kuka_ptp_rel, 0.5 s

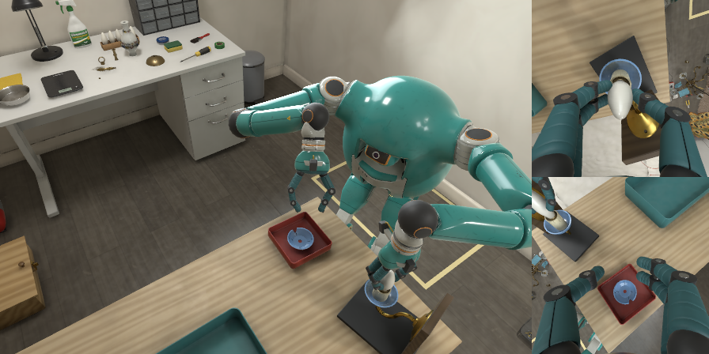R joints 98 55 -34 125 71 -96 140, 507 -59 232, 51 34 -79, 54 -84 0, 45, tips 0 -32 145, 12 31 147, -12 31 147. L joints 118 65 -68 89 -79 101 -167, 554 192 185, 0 0 -100, -77 64 0, 26, tips 0 23 145, 12 -19 146, -12 -21 147. Torso joints 372. Base. Camera 1078 207 968, -57 -41 -71, -59 80 1

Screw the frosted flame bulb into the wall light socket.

R: GRIP(45.2)
L: PTP_REL {A1 0.03, A2 -0.04, A3 -0.04, A4 -0.05, A5 0.00, A6 0.00, A7 -0.01}
L: GRIP(36.8)
L: SET_thumb({thumb_x 0.0, thumb_y 22.1, thumb_z 6.1})
L: SET_index({index_x 0.0, index_y -19.2, index_z 4.2})
L: SET_middle({middle_x 0.0, middle_y -21.8, middle_z 5.4})
